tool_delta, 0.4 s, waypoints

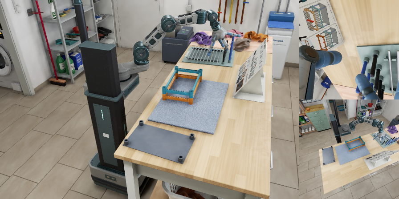R 508 733 1780, 46 88 9, -18 0 98, 40, tips 0 -30 157, 124 0 138, 0 29 157, -124 0 138. Base. Camera 1812, -2 55 84, 100 4 0

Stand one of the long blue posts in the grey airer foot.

R500500500500500500501t500500500i500500500m500500500r499500500 B568500497
